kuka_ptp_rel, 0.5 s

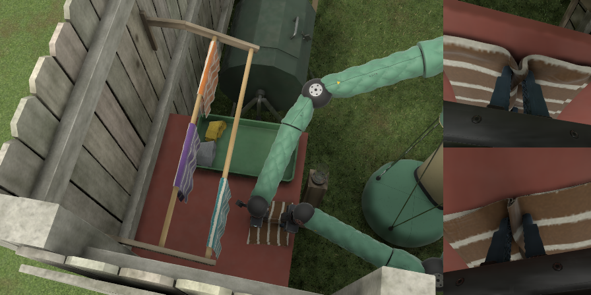R joints 76 20 -100 57 -94 70 75, 977 -125 14, 0 0 -100, -59 -81 0, 16. L joints 55 18 -72 79 49 -70 21, 885 -64 17, 28 -20 -94, 58 81 0, 16. Torso joints 845. Base. Camera 1178 288 1820, -10 -40 -91, -91 41 -8

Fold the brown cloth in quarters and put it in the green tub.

R: PTP_REL {A1 -0.01, A2 -0.08, A3 0.01, A4 -0.14, A5 0.03, A6 0.04, A7 -0.04}
R: GRIP(6.9)
L: PTP_REL {A1 -0.02, A2 -0.06, A3 0.02, A4 -0.04, A5 -0.22, A6 -0.05, A7 0.39}
L: GRIP(6.5)
